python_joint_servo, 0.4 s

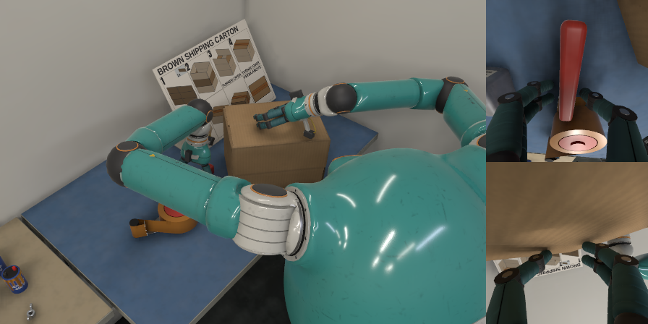R joints 77 41 -63 119 36 -61 -22, 485 75 1032, 61 58 -55, -60 78 16, 45, tips 0 -32 145, 12 31 147, -12 30 147. L joints 73 60 -73 91 83 -89 88, 462 295 850, -13 16 -98, -75 -66 0, 39, tips 0 28 145, 12 -28 147, -12 -27 146. Torso joints 482. Base. Camera -433 412 1786, 70 -20 -69, -28 -96 0
right.servo_j([1.340, 0.716, -1.096, 2.085, 0.623, -1.065, -0.385])
right.gripper.move(0.045)
right.move_thumb(0.000, -0.032, 0.145)
right.move_index(0.012, 0.031, 0.147)
right.move_middle(-0.012, 0.030, 0.147)
left.servo_j([1.275, 1.046, -1.275, 1.580, 1.448, -1.554, 1.527])
left.gripper.move(0.039)
left.move_thumb(0.000, 0.028, 0.145)
left.move_index(0.012, -0.028, 0.147)
left.move_middle(-0.012, -0.027, 0.146)
torso.move(0.482)
base.move(0.000, 0.000, 0.000)

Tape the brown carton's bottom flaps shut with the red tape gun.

right.servo_j([1.338, 0.710, -1.102, 2.074, 0.627, -1.063, -0.385])
right.gripper.move(0.047)
right.move_thumb(0.000, -0.033, 0.146)
right.move_index(0.012, 0.032, 0.147)
right.move_middle(-0.012, 0.031, 0.147)
left.servo_j([1.276, 1.046, -1.274, 1.579, 1.449, -1.555, 1.527])
left.gripper.move(0.029)
left.move_thumb(0.000, 0.023, 0.145)
left.move_index(0.012, -0.022, 0.147)
left.move_middle(-0.012, -0.022, 0.146)
